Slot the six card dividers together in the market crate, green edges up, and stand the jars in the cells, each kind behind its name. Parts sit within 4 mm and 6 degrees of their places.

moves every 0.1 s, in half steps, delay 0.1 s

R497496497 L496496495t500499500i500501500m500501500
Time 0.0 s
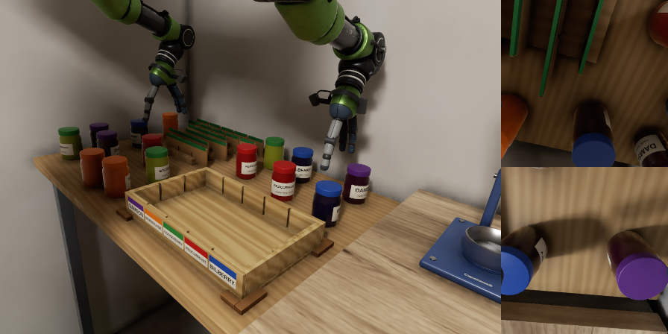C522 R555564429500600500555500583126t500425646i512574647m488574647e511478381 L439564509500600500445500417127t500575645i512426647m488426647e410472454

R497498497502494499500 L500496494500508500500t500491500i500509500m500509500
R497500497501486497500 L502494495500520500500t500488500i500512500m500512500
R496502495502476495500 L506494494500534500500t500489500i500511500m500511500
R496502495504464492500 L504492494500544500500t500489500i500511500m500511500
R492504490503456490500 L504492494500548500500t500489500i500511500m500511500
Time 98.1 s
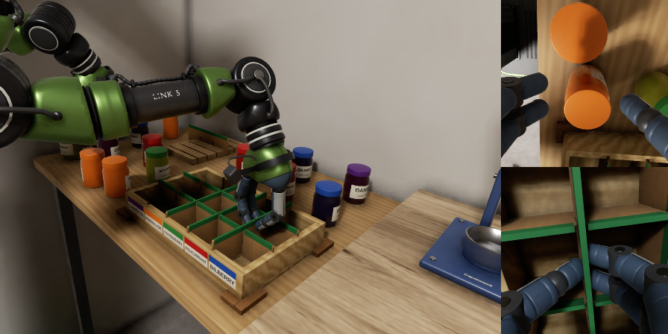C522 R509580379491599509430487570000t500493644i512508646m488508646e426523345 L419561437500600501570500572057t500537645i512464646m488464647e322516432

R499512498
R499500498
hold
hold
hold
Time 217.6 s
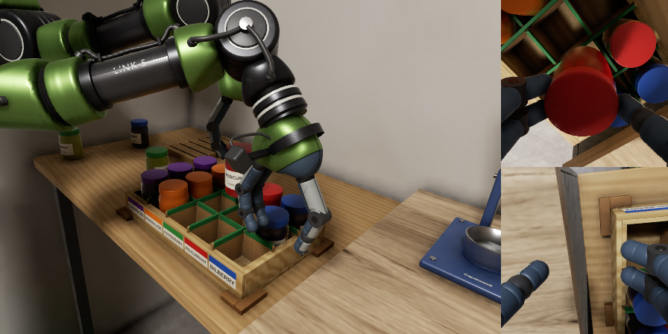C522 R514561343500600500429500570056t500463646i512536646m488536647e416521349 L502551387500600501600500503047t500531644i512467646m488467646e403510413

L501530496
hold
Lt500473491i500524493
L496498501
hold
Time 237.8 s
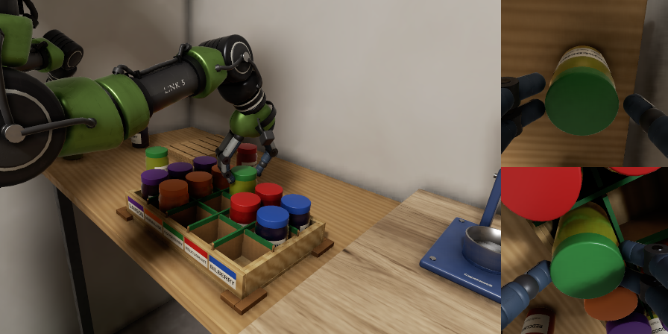C522 R503569409491599514410498457047t500469645i512534647m488532646e443523324 L374575486500600500435500576062t500540645i512462646m488461646e364521389

hold
hold
hold
hold
R499502498t500522493i500482496m500482495 Lt500496500i500504500m500504500
Rt500507498i500494499m500494499 Lt500488500i500511500m500512500
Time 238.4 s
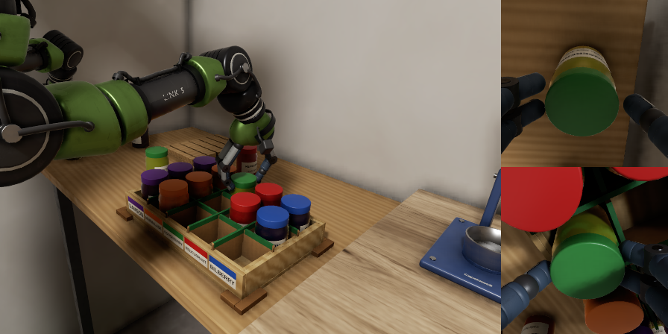C522 R503573410491599514410498457047t500469645i512534647m488532646e442523323 L374575486500600500435500576062t500540645i512462646m488461646e364521389

R499500498t500499500i500501500m500501500 Lt500493499i500505500m500506500
R499496498t500498500i500502500m500502500 Lt500498500i500500501m500501500
R499484498t500497500i500503500m500503500 Lt500491498i500506499m500507499
R499466498 Lt500479495i500515497m500515497
R506438498 Lt500470490i500523494m500524494
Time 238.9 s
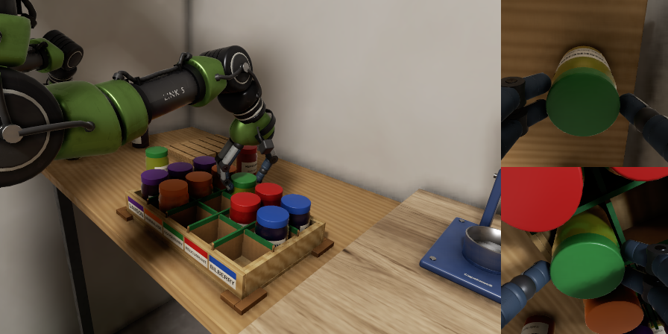C522 R503572409491599514410498457052t500466645i512536647m488535646e442523323 L374575486500600500435500576051t500534645i512466647m488466647e364521389

R516416498497500499500t500498500i500499500 Li500523494
R544408499494500496500t500498501i500499500 Lt500472490i500524494m500525493
R572412500492500495500 L499496498
R603426501489500493500 L499484498
R621438501487500492500 L501468497
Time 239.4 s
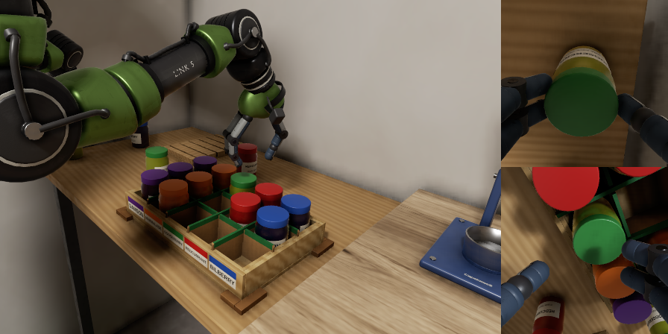C522 R508558410493599512410499457056t500463645i512537647m488536646e446523328 L374575486500600500435500576048t500531644i512467646m488467647e364521389

R632446499486500490500 L503440497
R633448499486500490500 L509420490
R625452498488500491500 L527414475500502500500
R610456499491500493500 L550424456498506501500
R584466497494500496500 L578438438498516501500
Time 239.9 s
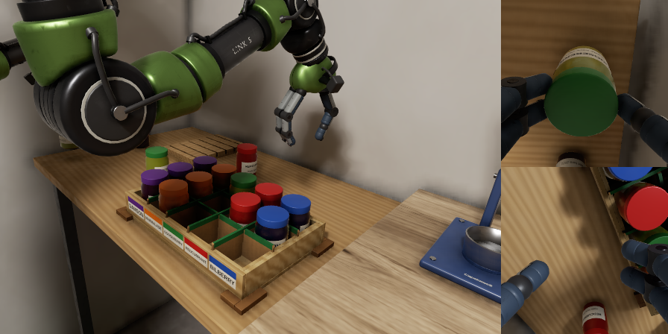C522 R534547410498600503410500457056t500463645i512537647m488536646e461521344 L376564485500600501435500576048t500531644i512467646m488467647e364521389

R559476498 L596448425500526500500
R533486497 L606454417500536500500
L609458412499542498500
L607460415499546498500
L604460418497550499500
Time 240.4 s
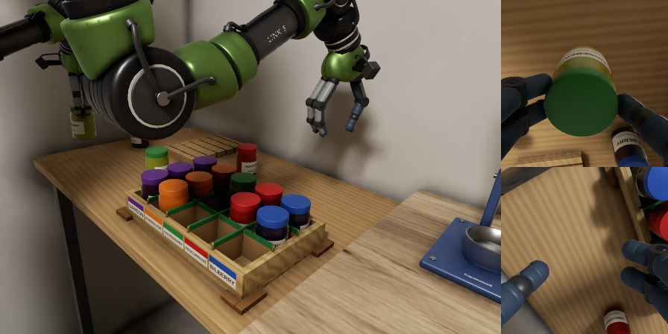C522 R546542410500600501410500457056t500463645i512537647m488536646e469519350 L394553471499600501450499587048t500531644i512467646m488467647e354520388

L601462421497550499500
L598464424497552499500
L593466428499552498500
L589466430499552498500
L586466433499552498500
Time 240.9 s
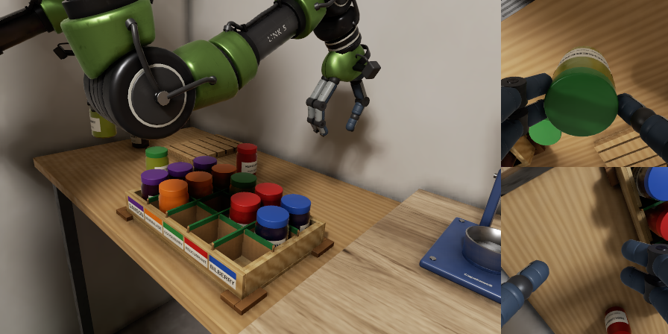C522 R546542410500600501410500457056t500463645i512537647m488536646e470519350 L414546456499600501482499598048t500531644i512467646m488467647e348520396

L584468433497552499500
L584474433497552499500
L584478433497550499500
L583486434500550500500
L583490436500550500500
